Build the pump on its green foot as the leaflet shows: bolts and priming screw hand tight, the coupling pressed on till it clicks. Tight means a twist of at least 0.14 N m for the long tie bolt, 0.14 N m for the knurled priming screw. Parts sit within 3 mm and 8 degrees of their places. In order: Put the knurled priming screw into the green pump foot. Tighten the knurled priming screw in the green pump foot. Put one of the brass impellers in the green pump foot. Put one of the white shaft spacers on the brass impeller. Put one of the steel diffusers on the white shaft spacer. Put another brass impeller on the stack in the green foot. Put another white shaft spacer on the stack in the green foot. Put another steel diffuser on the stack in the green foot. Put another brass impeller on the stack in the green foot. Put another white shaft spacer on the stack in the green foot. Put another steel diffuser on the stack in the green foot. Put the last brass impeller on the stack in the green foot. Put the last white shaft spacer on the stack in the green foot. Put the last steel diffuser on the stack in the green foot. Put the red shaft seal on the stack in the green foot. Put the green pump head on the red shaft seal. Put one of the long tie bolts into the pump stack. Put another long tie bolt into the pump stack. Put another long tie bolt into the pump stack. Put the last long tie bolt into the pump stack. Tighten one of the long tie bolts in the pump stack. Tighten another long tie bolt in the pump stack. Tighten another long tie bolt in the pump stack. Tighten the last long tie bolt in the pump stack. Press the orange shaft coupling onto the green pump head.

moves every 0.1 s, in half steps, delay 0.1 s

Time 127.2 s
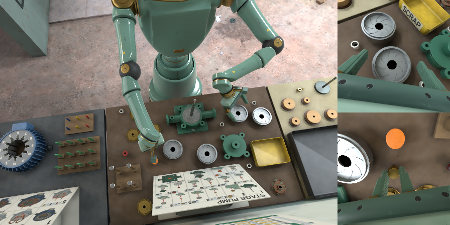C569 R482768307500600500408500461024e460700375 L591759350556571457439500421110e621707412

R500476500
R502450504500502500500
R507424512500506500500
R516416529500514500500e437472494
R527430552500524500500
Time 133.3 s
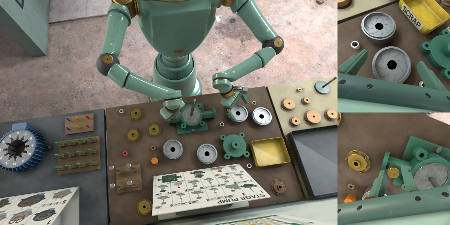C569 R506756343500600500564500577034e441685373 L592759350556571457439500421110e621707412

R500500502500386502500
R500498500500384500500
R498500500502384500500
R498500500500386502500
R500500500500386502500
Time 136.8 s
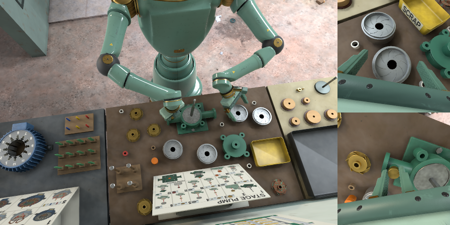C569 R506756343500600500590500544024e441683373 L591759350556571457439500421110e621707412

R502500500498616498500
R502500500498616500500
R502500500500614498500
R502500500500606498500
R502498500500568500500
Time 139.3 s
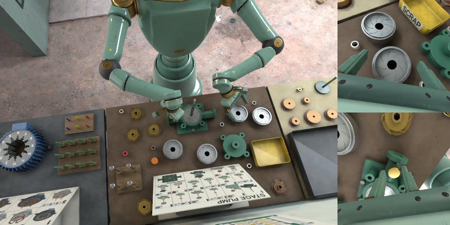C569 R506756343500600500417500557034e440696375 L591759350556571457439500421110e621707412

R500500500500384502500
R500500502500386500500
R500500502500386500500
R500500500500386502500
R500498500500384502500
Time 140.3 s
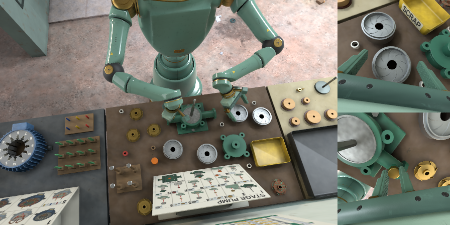C569 R506756343500600500434500425024e441703376 L591759350556571457439500421110e621707412

R500500500498614498500
R500500502498616498500
R500500502498616498500
R500500502500614498500e500472494
R502500502500614498500
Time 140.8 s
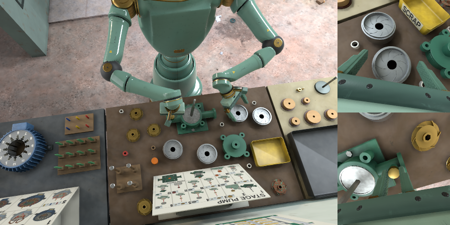C569 R506756343500600500402500519024e440697375 L591759350556571457439500421110e621707412

R502500502500616498500
R502500502500616498500
R502500502500614496500
R502500502498614496500
R502500502498614498500
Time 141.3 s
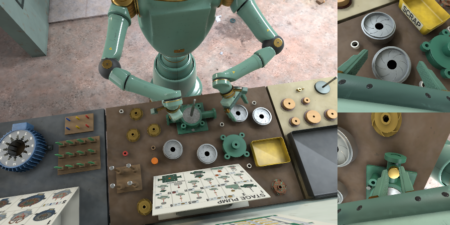C569 R505756343500600500467500594024e440692374 L591759350556571457439500421110e621707412

R504500502498616498500
R504500502498616498500
R504500500498614498500
R504500500498614498500
R504500500498614498500e504472498
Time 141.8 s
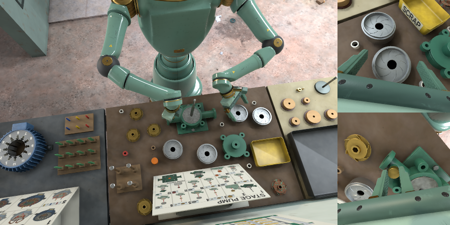C569 R505756343500600500565500576024e441686373 L591759350556571457439500421110e621707412

R504500500498614498500
R502500500498616498500
R502500500498614498500
R502500500500614498500
R502500500500614498500
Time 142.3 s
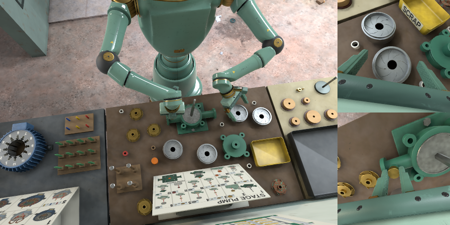C569 R506756343500600500599500483024e442679373 L591759350556571457439500421110e621707412

R502500500500608498500
R502500500498570500500
hold
hold
R500500500500500498500
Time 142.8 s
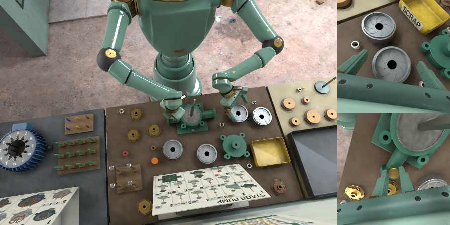C569 R506756343499600500577501437024e444676373 L591759350556571457439500421110e621707412

hold
hold
R502500500500452500510e498504500
R502498500500406500500
R500498500500386500500
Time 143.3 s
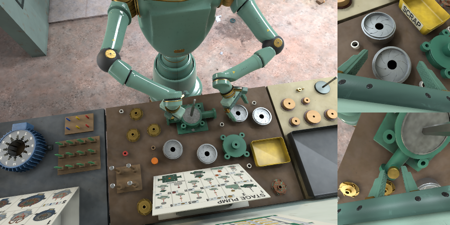C569 R506756343500600500593501464034e443677373 L592759350556571457439500421110e621707412

R498498502500386500500
R500500502500386500500
R500500500500386500500
R500500500500386500500
R500500500500386502500
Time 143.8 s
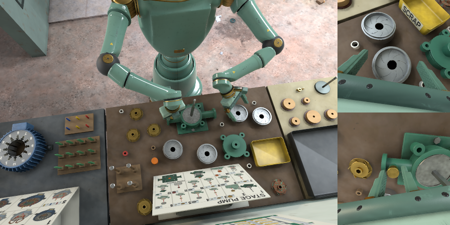C569 R506756343500600500578500562034e441685373 L592759350556571457439500421110e621707412

R500498502500386502500
R500500502500384502500
R498500500500384500500
R498500500500386500500
R500498500500386502500
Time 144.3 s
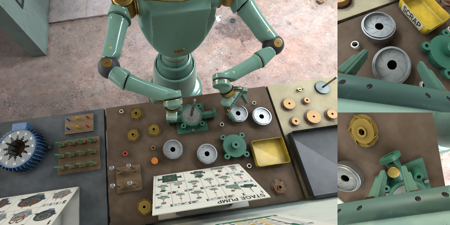C569 R506756343501600500486500599034e439691374 L591759350556571457439500421110e621707412

R500498502500386502500
R500500502500386502500
R500500500500386502500
R500498500500386500500
R500500500500386500500
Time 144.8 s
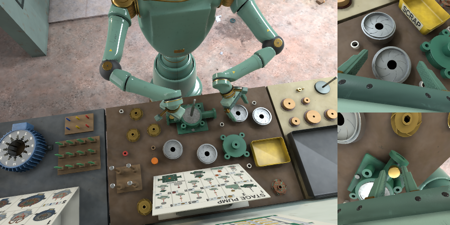C569 R506756343500600500408500538034e440697375 L591759350556571457439500421110e621707412

R498500500500384502500
R500500502500384502500
R500498502500386502500
R500498500500386502500
R500500500502386502500
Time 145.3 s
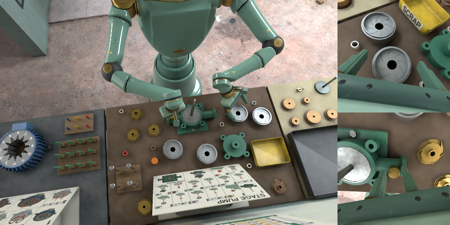C569 R506756343500600500420500439034e440702376 L591759350556571457439500421110e621707412

R500500502502400500466
R500500502500478500500
R500498500498562500500
R500498500498606500500
R500500502498616498500
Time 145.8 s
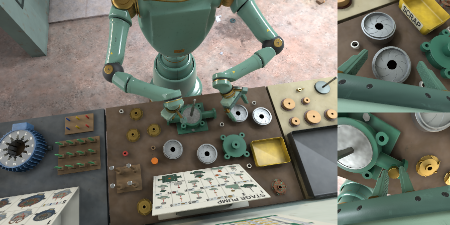C569 R506756343500600500420500440024e440702376 L591759350556571457439500421110e621707412

R500500502498616498500
R500500502498614498500
R500500502500614498500
R502500502500616498500
R502500502500616498500
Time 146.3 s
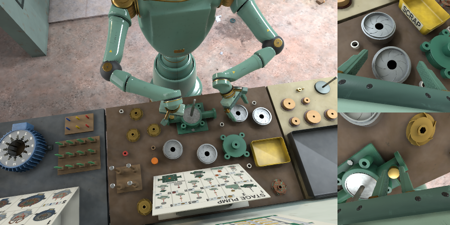C569 R506756343500600500408500539024e440697375 L591759350556571457439500421110e621707412

R502500502500614498500
R502500502498614498500
R502500502498616498500e500472496
R504500502498616496500
R504500502498614496500
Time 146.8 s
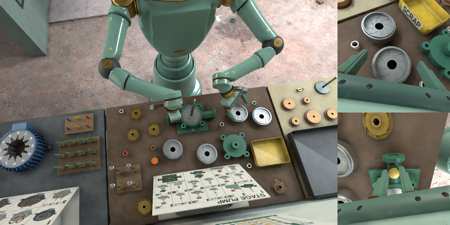C569 R505756343499600500487500599024e440690374 L591759350556571457439500421110e621707412

R504500502498614498500
R504500502500614498500
R504500500498614498500
R504500500498616498500
R504500500498616498500
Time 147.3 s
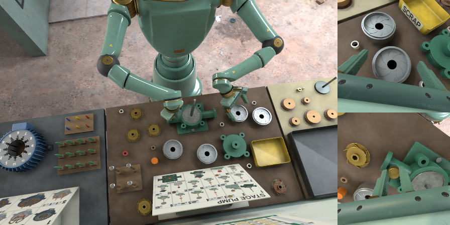C569 R506756343500600500579500561024e441685373 L591759350556571457439500421110e621707412

R504500500498614498500
R502500500498614498500e506468500
R502500500498614498500
R502500500498614498500
R502500500500608498500
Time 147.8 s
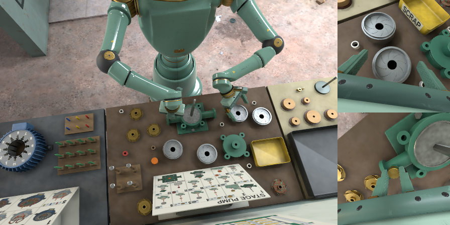C569 R506756343500600500593500463024e443678373 L592759350556571457439500421110e621707412

R502500500500570498500
hold
hold
hold
R502498500500456500510
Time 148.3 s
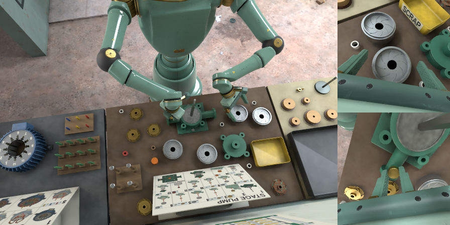C569 R506756343500600500577500437024e444676373 L591759350556571457439500421110e621707412

R502498500500412500500
R500498500500392500500
R498498500500392500500
R498500500500392500500
R500500502500392500500
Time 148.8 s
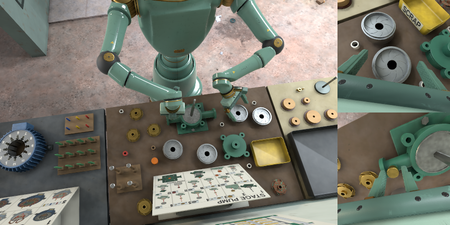C569 R506756343500600500598500520034e442682373 L591759350556571457439500421110e621707412

R500500502500392500500
R500500502500392502500
R500500500500392502500
R500498500500392502500
R498498500500392500500
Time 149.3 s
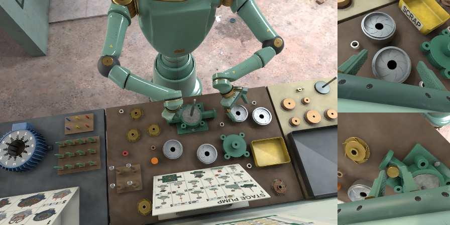C569 R506756343500600500538500593034e440688374 L592759350556571457439500421110e621707412

R498498500500406500466
R500500502500478500500
R500500500500558500500
R500500500500600500500
R500500502498610500500e506470496
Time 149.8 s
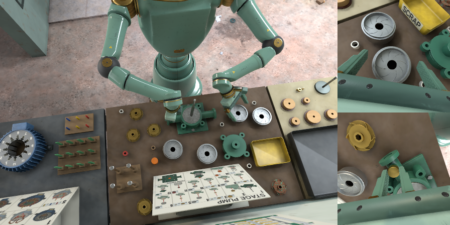C569 R506756343500600500538500593024e440688374 L591759350556571457439500421110e621707412

R500500502498610500500
R500500502500608498500
R500500502500608498500
R500500502500610500500
R502500502500610500500
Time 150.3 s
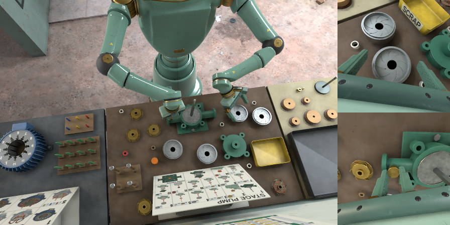C569 R506756343500600500598500520025e442682373 L591759350556571457439500421110e621707412

R502500502498610498500
R502500502498610498500
R502500502500604498500
R502500502500568498500
hold
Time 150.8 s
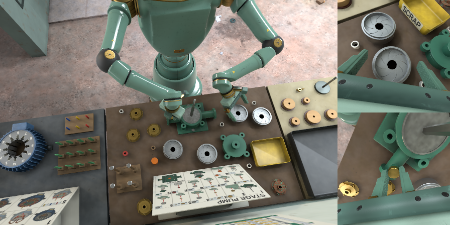C569 R506756343500600500579500439024e443677373 L591759350556571457439500421110e621707412

hold
hold
R502498500500502500515
hold
hold
R502498500500500500500
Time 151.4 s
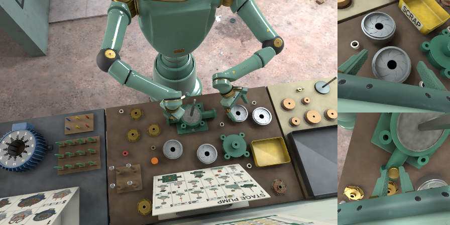C569 R506756343500600500578500437024e443676373 L591759350556571457439500421110e621707412

hold
R500500500
R498492500
R498476500
R488458501e486468505
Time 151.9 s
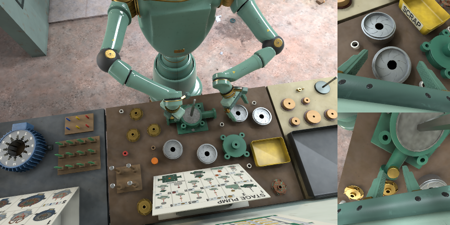C569 R506754343500600500578500437039e443675373 L591759350556571457439500421110e621707412

R472448498
R447456493
R427478490
R427494491
R448500495
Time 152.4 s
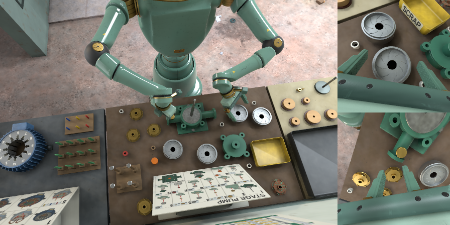C569 R492746341500600500578500437039e431670376 L591759350556571457439500421110e621707412

R472500498500476500500
R488500499500432502500
R496500500500398502500
R500498500500386502500
R500498500502384500500
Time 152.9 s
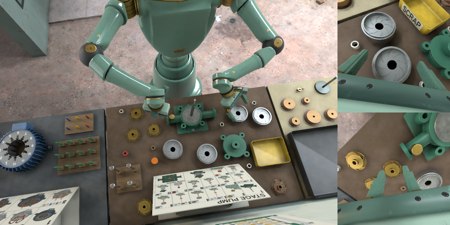C569 R489746341500600500600500495039e427674377 L591759350556571457439500421110e621707412

R500500500502384502500
R500500500500386502500
R500500502500386500500
R500498502500386500500
R500500500500384502500
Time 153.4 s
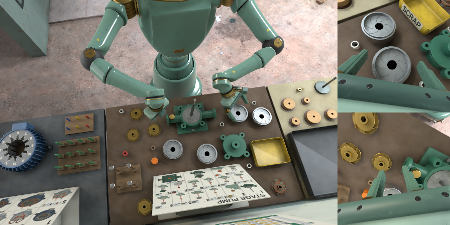C569 R489746341500600500555500584039e425682377 L591759350556571457439500421110e621707412

R500500500500384502500
R500500500500386502500
R500498502500386500500
R500498502502386500500
R500498500500384502500
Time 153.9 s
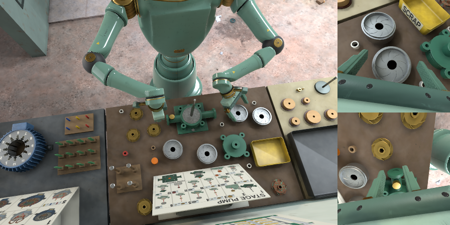C569 R489746341500600500455500590039e425688378 L591759350556571457439500421110e621707412

R500500500500384502500
R500500502500386502500
R500500500500386500500
R498500500498410500500
R496504498492452502500
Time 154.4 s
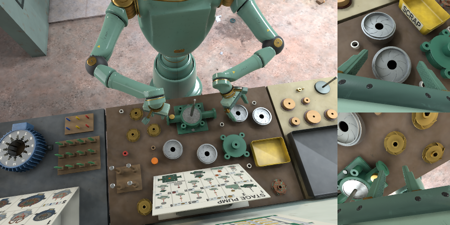C569 R489746341500600500401500512039e425694378 L591759350556571457439500421110e621707412

R494508492484484503500
R491514489476492501500
R489516485470492500500
R487518485466492500500
R487516485466492500500
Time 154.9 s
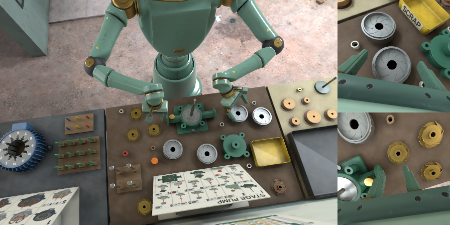C569 R486750337500598478400500501039e420699382 L591759350556571457439500421110e621707412

R487516485466492500500
R487516483466492500500
R487518485466490498500
R487516485466490498500
R487516487466490496500
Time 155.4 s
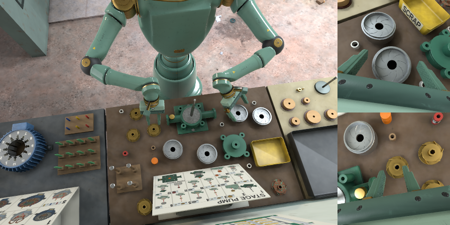C569 R483755333503586450400500493039e413706388 L591759350556571457439500421110e621707412

R487514487468492496500
R489512489470492498500
R491510491474492498500
R494506494482494497500
hold
